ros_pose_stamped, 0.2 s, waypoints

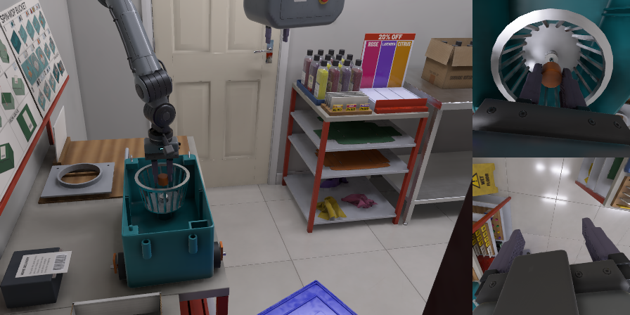R 502 -328 343, 0 0 -100, 0 -100 0, 94. L -150 543 150, 0 0 -100, 32 95 0, 30. Base. Camera -1148 916 795, 74 -47 -48, -51 -86 4
right_pose: {position: {x: 0.5017, y: -0.3282, z: 0.3429}, orientation: {x: -1.000, y: 0.001, z: 0.000, w: 0.000}}
right_gripper: {position: 0.0940}
left_pose: {position: {x: -0.1495, y: 0.5431, z: 0.1501}, orientation: {x: 0.163, y: 0.987, z: 0.002, w: 0.000}}
left_gripper: {position: 0.0302}
base: {forward: 0.0000, left: 0.0000, turn_left: 0.000}

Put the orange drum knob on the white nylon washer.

right_pose: {position: {x: 0.5014, y: -0.3287, z: 0.3438}, orientation: {x: -1.000, y: 0.001, z: 0.000, w: 0.000}}
left_pose: {position: {x: -0.1485, y: 0.5448, z: 0.1221}, orientation: {x: 0.164, y: 0.986, z: 0.002, w: 0.000}}
left_gripper: {position: 0.0192}
base: {forward: -0.0001, left: 0.0003, turn_left: 0.000}
